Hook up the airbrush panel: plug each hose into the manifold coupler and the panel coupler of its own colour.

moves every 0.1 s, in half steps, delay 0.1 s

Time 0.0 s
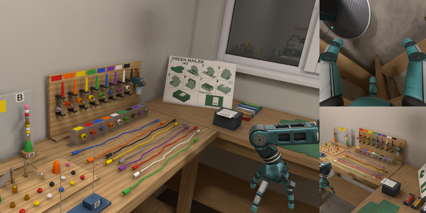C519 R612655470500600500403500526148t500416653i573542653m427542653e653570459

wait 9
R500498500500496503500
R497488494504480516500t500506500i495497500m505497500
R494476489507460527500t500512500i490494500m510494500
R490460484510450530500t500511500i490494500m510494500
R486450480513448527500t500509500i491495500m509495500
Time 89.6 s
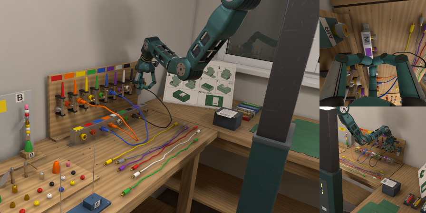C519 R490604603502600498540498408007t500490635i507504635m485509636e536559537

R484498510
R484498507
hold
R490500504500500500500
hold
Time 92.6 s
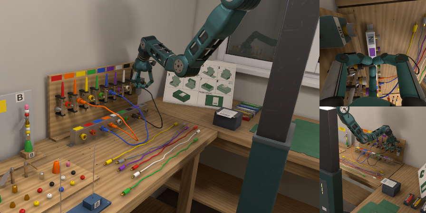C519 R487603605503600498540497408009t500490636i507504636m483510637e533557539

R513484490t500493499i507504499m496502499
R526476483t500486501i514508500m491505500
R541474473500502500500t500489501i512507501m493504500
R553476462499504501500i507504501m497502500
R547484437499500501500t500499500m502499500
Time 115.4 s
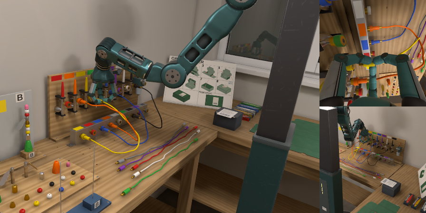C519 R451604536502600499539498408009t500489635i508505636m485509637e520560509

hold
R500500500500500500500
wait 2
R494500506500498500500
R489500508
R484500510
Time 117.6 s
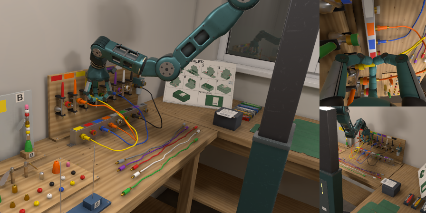C519 R446604540504600498540497408007t500491635i508505636m485509636e513555512

hold
hold
R477496511500500506500
R486496506500498506500
R493498501
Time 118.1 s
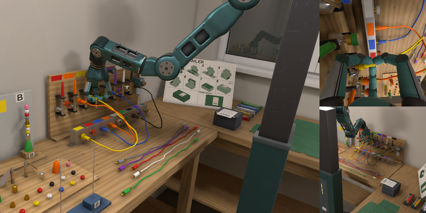C519 R446604540503600499540497408007t500491635i508505636m485509636e514555512

R497498500
R501498499
R503500497
hold
Rt500514486i479488477m529483475
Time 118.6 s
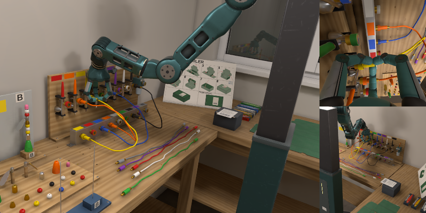C519 R446604540502600499540498409007t500491635i507504635m485509636e516557511

Rt500511489i483490482m525485480
hold
Rt500509491i486492486m521488485
Rt500503497i495497496m508495496
R501498499t500499500i501500500m501500500
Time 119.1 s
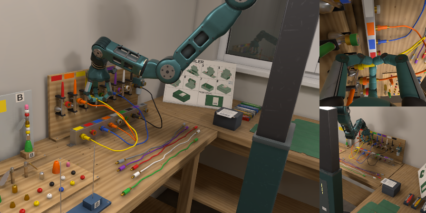C519 R446604540502600498540498409007t500491635i507504635m485509636e516557511

Rt500499500m501500500
Rt500498500i502501500m500500499
Rt500498499i502501499m500500499
Rt500493500i507504500m497502499
Rt500486501i513508500m491505499
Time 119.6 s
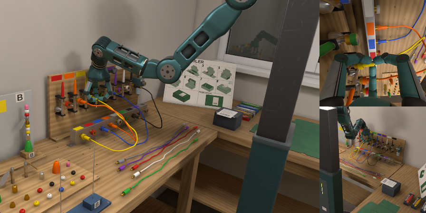C519 R446604539502600498540498409011t500488635i509505636m483510637e516557511

Rt500487501i511506501
Rt500494501i506504501m496502500
Rm501499500
Rt500502500m504498500
hold
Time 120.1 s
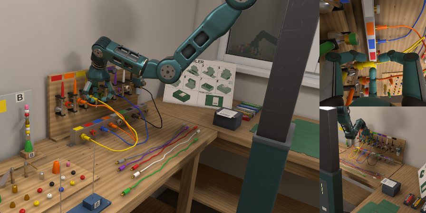C519 R446604539502600498541498409034t500475637i520512636m476514636e516557511

R500496500
R503492497
R511484492
R526478483500498500500
R543474475500494500500
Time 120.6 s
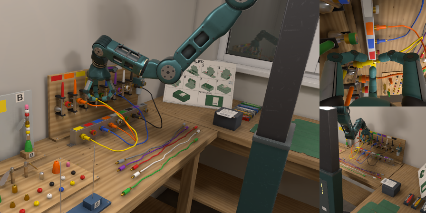C519 R447602539502600498541498409031t500477636i520512636m479512636e517557510

R555476465500492500500
R564482448500492500500
R565488430500492500500
R557492415501490499500
R546498410501490499500
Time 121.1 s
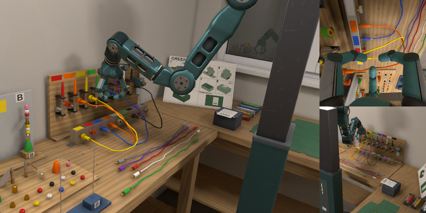C519 R462596527501600499547499411031t500477636i520512636m479512636e529565505

R540502404499490499500
R539506405499492499500
R539520411499492499500
R537540418499490499500
R530564434499490501500
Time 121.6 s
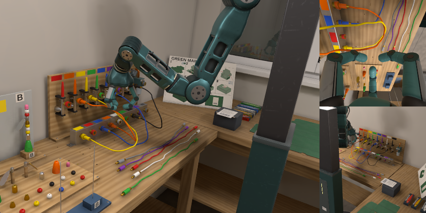C519 R473598502501600500554499416031t500477636i520512636m479512636e541569497

R522582448499490501500
R517592458500490500500
R516590462500492500500
R514580466499492501500
R511566472499490501500
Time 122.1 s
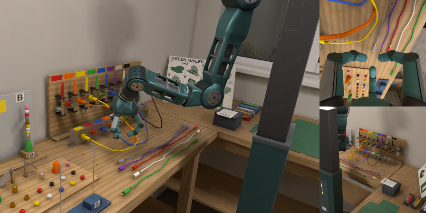C519 R479617488501600501561500421031t500477636i520512636m479512636e551572496

R510550479499490501500
R507534484499492501500
R504520493
R501510499500498500500
hold
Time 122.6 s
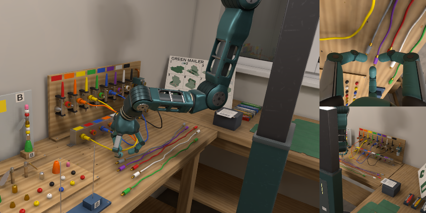C519 R482631482500600500567500426031t500477636i520512636m479512636e554572496

hold
hold
R501512510
R503524520500502500500
R506532520500504500500
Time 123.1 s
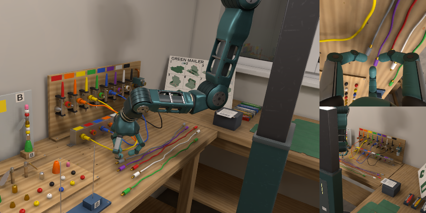C519 R482634483500600500567500426031t500477636i520512636m479512636e554572496

R504534513500504500500
R500530506
R499522501
R499512499
R500506500
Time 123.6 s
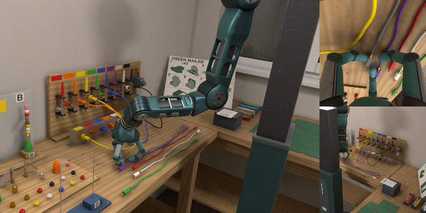C519 R483641486500600500566500425031t500477636i520512636m479512636e555572496

hold
hold
hold
Rt500504500i496498500m504498500
hold
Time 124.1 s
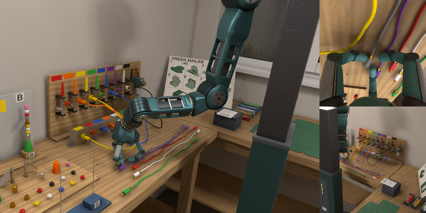C519 R483641486500600500566500425031t500477636i520512636m479512636e554572496

Rt500504500i496497500m504498500
Rt500503500i496497500m504498500
Rt500503500i496497500m504498500
Rt500504500i496497500m504498500
Rt500498500i496497500m504498500
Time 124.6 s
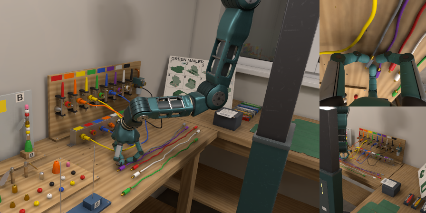C519 R483641486500600500566500425018t500482637i514508637m485509636e554572496

Ri496497500m504497500
R500502500i495497500m500500499
Ri495497500
Ri495497500m498501500
Rt500501500i499500499m501500500
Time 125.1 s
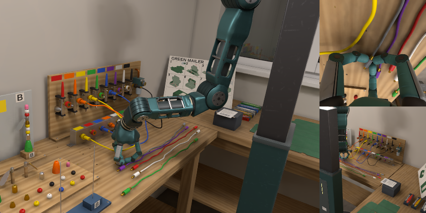C519 R483642486500600500566500425013t500480637i508504637m487508636e554572496

Rt500504498i497498496m505497498
Rt500506497i495497495m507496496
R500502500
R500504500t500506497i494496495
R500506500t500507496i493496494m505497496
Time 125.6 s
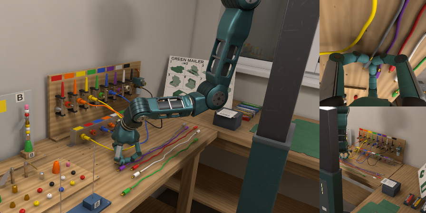C519 R483642486500600500566500425009t500481636i506504636m490506635e554572496

R500508500t500508496i492495493m506497495
R500502500t500509496i491495493m508495495
R500492500t500510496i490494492m509495494
R500480500t500511495i489494491m509495493
R500468500m509495492
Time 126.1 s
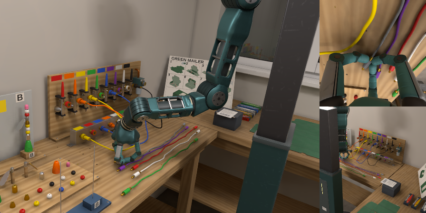C519 R483641486500600500566500425007t500481636i505503636m491505635e554572496

R501456501500506500500
R503442506500514500500
R503424514500520500500
R503410523500522500500
R507402538499522499500
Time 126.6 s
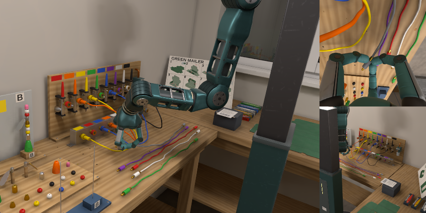C519 R483628487500600500559500419006t500481636i505503636m491505635e555572497

R512400555500522497500
R517410574501522499500
R522430593501522499500t500512494i489493490m510494492
R525454608500522497500
R525474616500524497500
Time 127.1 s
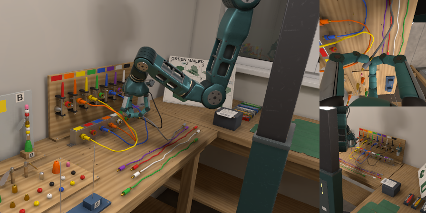C519 R488602507500600499539499408006t500481636i505503636m492505635e554572499

R526486620501524499500
R528494622503522500500
R528498622501522499500
R526498623501522499500
R526500623503522500500
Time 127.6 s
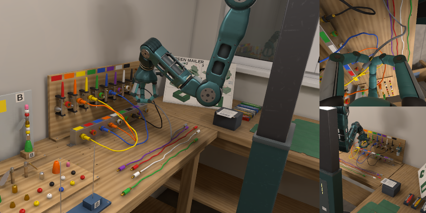C519 R495599539501600498518498402006t500481636i505503636m492505635e553572504

R525500622503522500500
R525498622501522499500
R526498623501522499500
R526500623503522500500
R526500623503522500500
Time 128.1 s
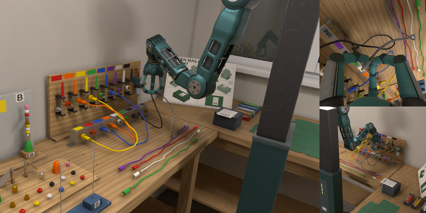C519 R502599572501600498497498400006t500481636i505503636m492505635e547570515

R526502623503522497500
R525506622501522499500
R516512613503522500500
R505516602503524500500
R487516581501522499500
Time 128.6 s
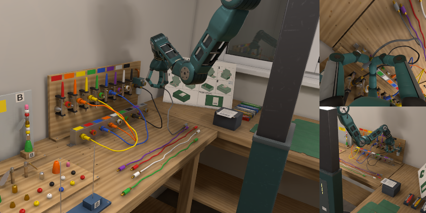C519 R508600603501600498476498403006t500481636i505503636m492505635e540562534

R470514558503522500500
R464514538504522499500
R470510521501522499500
R482504510501518499500
R490502504
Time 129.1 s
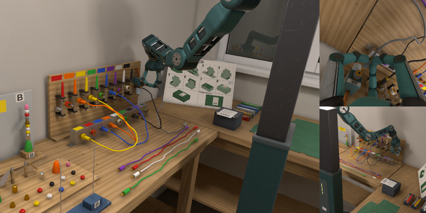C519 R502604615502600498459499409006t500481636i505503636m492505635e532551547

R496502501501502501500
R499500501
hold
hold
hold
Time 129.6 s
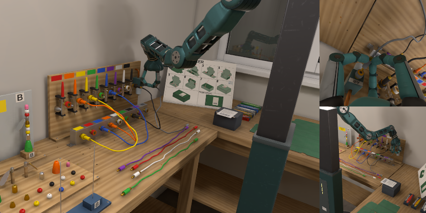C519 R501604616501600499455500411006t500481636i505503636m492505635e531550548

R496500501497498494500
R489498503494498491500
R486498506
R484500507
R483500508
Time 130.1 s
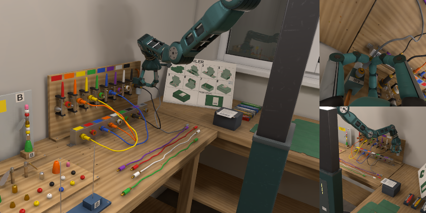C519 R499604617505600496456499410006t500481636i505503636m492505635e528546550

R484498510
R487496507
hold
R491500506
hold
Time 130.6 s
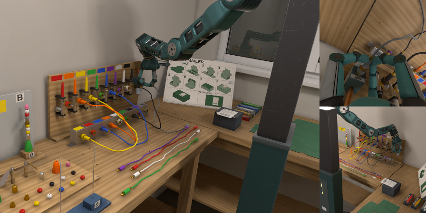C519 R497604618506600496455499411006t500481636i505503636m492505635e525543552

hold
hold
hold
R487498510500498500500t500514492i486492486m512493488
R482496513t500520486i479488476m519489479
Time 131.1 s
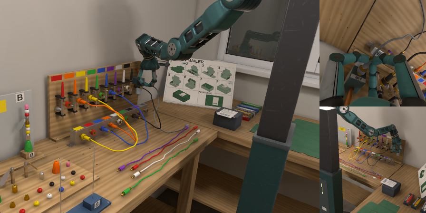C519 R497604618506600496455499410006t500481636i505503637m492505635e525543552

R474494517t500523484i476486471m522487475
R472494520t500523483m522487474
R467494521504496501500m522487475
R467496521
hold
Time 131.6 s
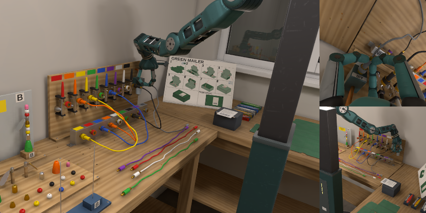C519 R496604619508600495456499410005t500482636i505503636m492505635e523539555

hold
R469496522
hold
hold
R479498515501500504500
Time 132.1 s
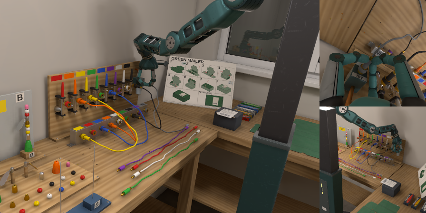C519 R496604619508600495456499410005t500482636i505503636m492505635e522538555

R489498508
R494500503503500503500
R500500500
R501500499
R503500497500502500500
